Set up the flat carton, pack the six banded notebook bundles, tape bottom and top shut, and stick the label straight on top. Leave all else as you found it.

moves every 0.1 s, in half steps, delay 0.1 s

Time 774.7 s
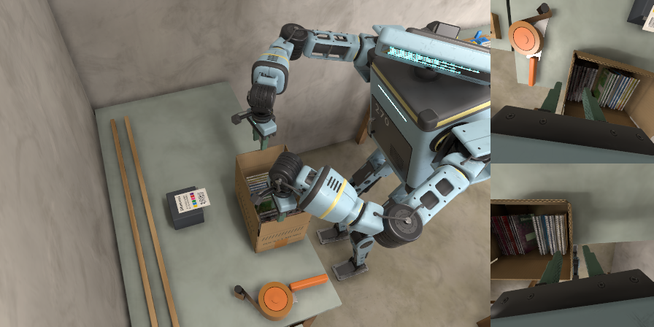C552 R515739456501600500463501593039e544687528 L529739391500600500470500595040e598702360

hold
R500500500
hold
hold
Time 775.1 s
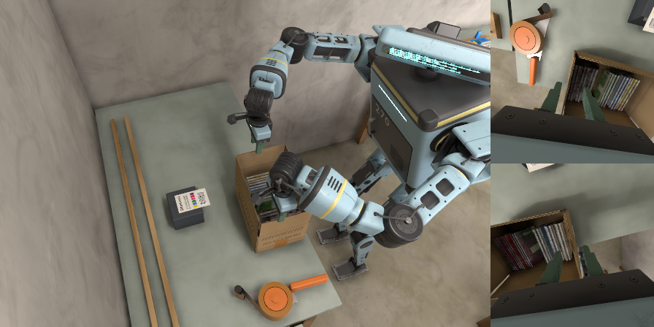C552 R514740456500600500470500596039e544687526 L529739391500600500470500595040e598702360

hold
hold
R502498500
hold
hold
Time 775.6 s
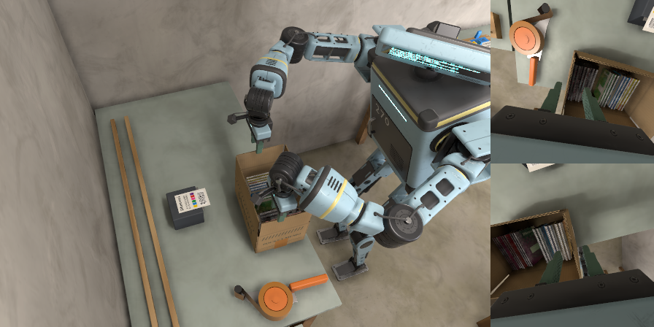C552 R514740456500600500470500595039e544687527 L529739391500600500470500595040e598702360

hold
R495526493 L496530501
R492550486 L493560503
R495558485 L495570507
R499546484 L493554513502500500503
